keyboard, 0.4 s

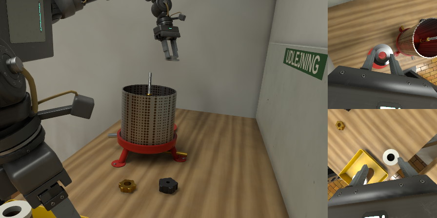R -125 246 303, 29 92 26, 67 1 -75, 84. L 38 83 1094, 27 92 -28, -71 0 -70, 39. Base. Camera 426, 2 28 96, 100 -7 0

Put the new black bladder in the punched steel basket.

R> d24 f2 s9 L> x39
